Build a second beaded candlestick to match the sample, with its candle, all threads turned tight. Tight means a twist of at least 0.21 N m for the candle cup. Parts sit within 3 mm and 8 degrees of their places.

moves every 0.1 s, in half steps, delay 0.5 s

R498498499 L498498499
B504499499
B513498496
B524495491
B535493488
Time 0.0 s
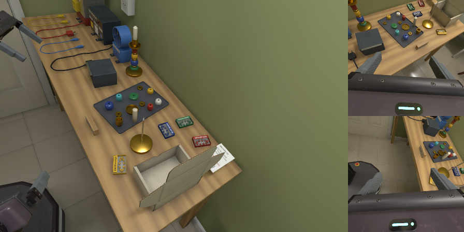C548 R434629298484557581582462543110e379578211 L396618412578563496498497400110e313511442

B543491485
R510504499 B547490484
B547490484
B543491485
B536492487
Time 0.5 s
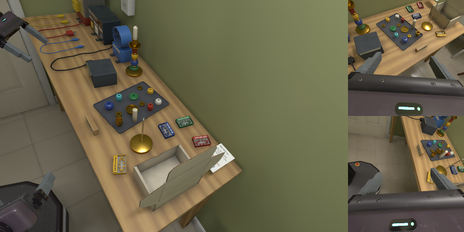C548 R439628297486557581582462542110e383578211 L404617412578562495496497400110e320511443

B526494491
B514497495
hold
hold
hold
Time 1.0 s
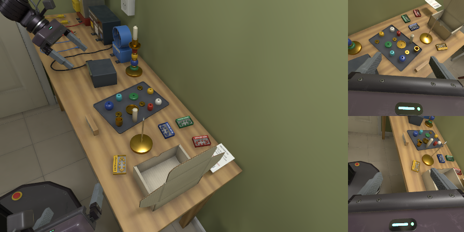C548 R466629293490557582585462537110e402578211 L437618410577563490490497401110e352511446

hold
hold
hold
hold
hold
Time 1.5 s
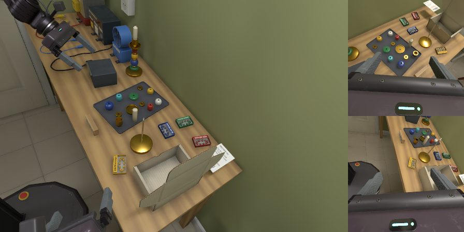C548 R469628292491557582585462536110e407578210 L442617409577563489489497401110e362510446

hold
hold
L498500501
L501504504500498500500
L503514510499496502500
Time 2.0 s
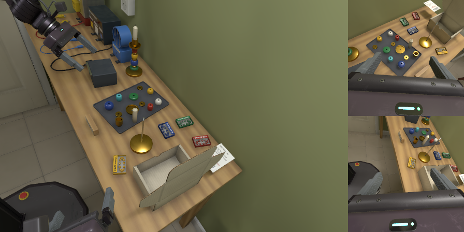C548 R470629292491557582585462536110e408578210 L443618409577563489489497401110e362511447

L502524516497494503500e490524503
L504534524497490503500e486536504
L507546525495488505500e493548504
L511556526494488508500e497552505
L517564524494488508500e503560505
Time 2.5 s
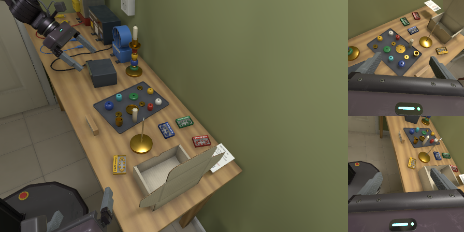C548 R470629292491557582585462536110e408578210 L443619410577563490490497401110e362511447

L522570521494488510500
L527574517494490510500
L535574513495492512500e534566501
L542570509495492512500e548560500
L555564510499494511500e560554498
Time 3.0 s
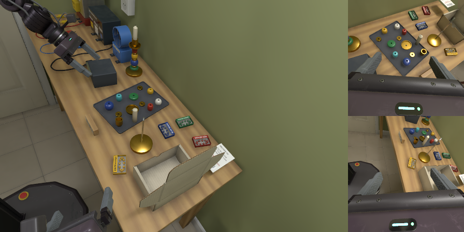C548 R470629292491557582585462536110e408578210 L446631417574567494500492400110e360521448

L557558512501496512500e563548495
L559544513505496511500e562538493
L562534514506498509500e566526492
L561522519508498508500e568514492
L558510522510498506500e562508492
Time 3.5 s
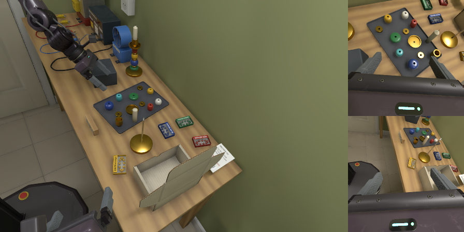C548 R470629292491557582585462536110e408578210 L456652421568573497510487401110e368539448

L551504521510500506500e551504490
L543500520509500504500e543502490
L531496516507498502500e533500493
L517496510504500501500e524498496
L507496502502500499500e512500497
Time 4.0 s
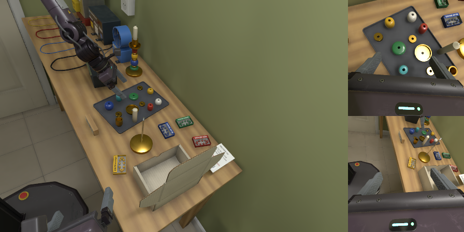C548 R470629292491557582585462536110e408578210 L474662425561579503513493401110e385548446

hold
hold
hold
hold
hold
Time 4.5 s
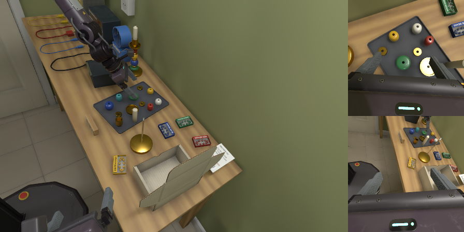C548 R470629292491557582585462536110e407578210 L483662430559580508513500401110e396548445

hold
L496498499
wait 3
L498500501500500500460
L498502501500500500460
L498504501502500499460
L498506501
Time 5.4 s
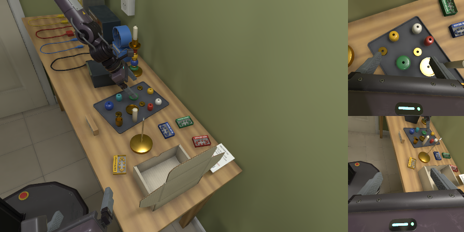C548 R470629292491557582585462536110e407578210 L483662429559580508514500401110e395548445

L498506501500500500462
L499508502
L499512502
L499514502
L498518501
L498520501
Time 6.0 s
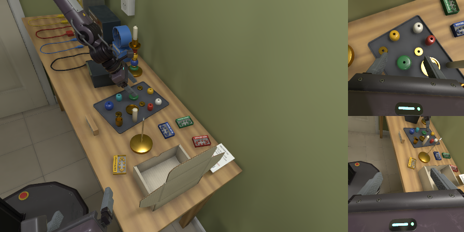C548 R470629292491557582585462536110e407578210 L483663430559580509514500401075e396549444

L498522499
L498522501
L498522499
L498520499
L499520498
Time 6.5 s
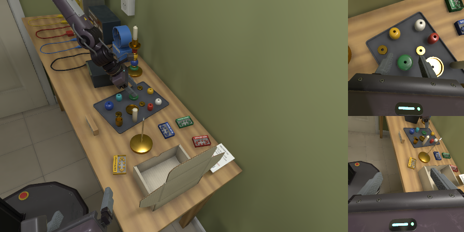C548 R470629292491557582585462536110e407578210 L483668430559580508514500401059e398551443

L498518499
L498510501
hold
hold
hold
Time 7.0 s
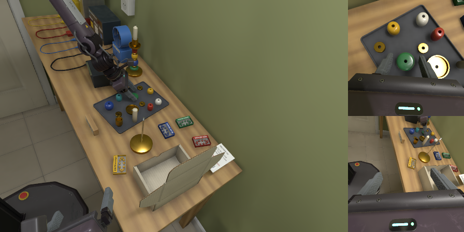C548 R470629292491557582585462536110e407578210 L483674430559580508513500401059e400555440

L498498501500500500481
hold
hold
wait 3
L498490499
L498478499
